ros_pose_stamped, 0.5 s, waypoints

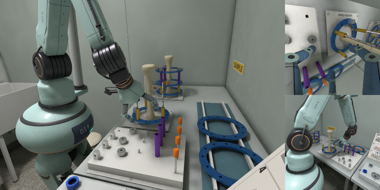R 381 -6 97, 15 53 -83, 48 70 53, 97, tips 0 -56 146, 49 28 147, -49 28 147. Base. Camera 560 -535 349, -29 90 -33, 96 29 -6
pose: {position: {x: 0.3809, y: -0.0055, z: 0.0971}, orientation: {x: -0.262, y: -0.921, z: -0.290, w: 0.003}}
gripper: {position: 0.0973}
thumb: {thumb_x: 0.0000, thumb_y: -0.0565, thumb_z: 0.1463}
index: {index_x: 0.0492, index_y: 0.0282, index_z: 0.1465}
middle: {middle_x: -0.0492, middle_y: 0.0283, middle_z: 0.1466}
base: {forward: 0.0000, left: 0.0000, turn_left: 0.000}

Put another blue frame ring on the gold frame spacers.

pose: {position: {x: 0.5359, y: 0.0450, z: 0.0902}, orientation: {x: -0.508, y: -0.838, z: -0.196, w: 0.039}}
gripper: {position: 0.0977}
thumb: {thumb_x: 0.0000, thumb_y: -0.0567, thumb_z: 0.1463}
index: {index_x: 0.0495, index_y: 0.0286, index_z: 0.1470}
middle: {middle_x: -0.0491, middle_y: 0.0281, middle_z: 0.1469}
base: {forward: 0.0001, left: 0.0003, turn_left: 0.000}
